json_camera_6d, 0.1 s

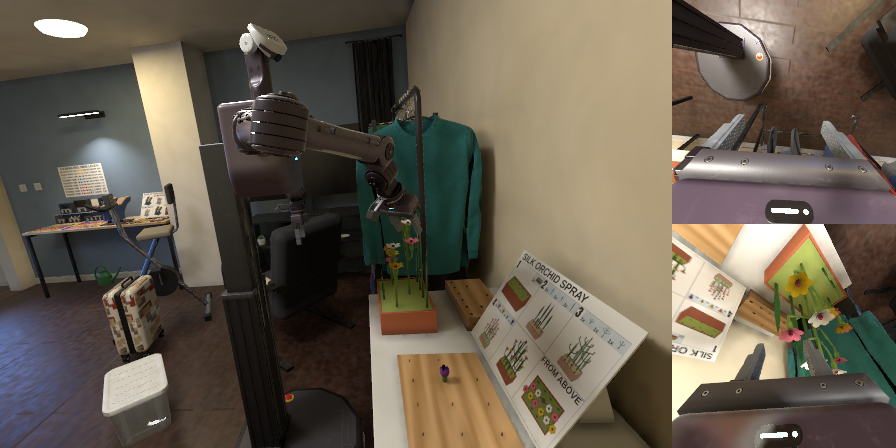R 209 12 944, 46 67 59, -71 -12 69, 55. L -161 66 1504, 10 97 24, 4 -24 97, 110. Base. Camera 614, -10 -97 -24
{"right": {"position": [0.209, 0.012, 0.944], "rotation": [-0.534, 0.735, -0.419, -0.712, -0.124, 0.691], "gripper": 0.055}, "left": {"position": [-0.161, 0.066, 1.504], "rotation": [-0.994, 0.087, 0.065, 0.042, -0.240, 0.970], "gripper": 0.110}, "base": [0.000, 0.000, 0.000]}

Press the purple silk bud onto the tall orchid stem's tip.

{"right": {"position": [0.215, 0.056, 0.909], "rotation": [-0.604, 0.719, -0.344, -0.614, -0.144, 0.776], "gripper": 0.040}, "left": {"position": [-0.160, 0.066, 1.503], "rotation": [-0.994, 0.088, 0.066, 0.043, -0.241, 0.970], "gripper": 0.110}, "base": [0.000, 0.000, 0.000]}
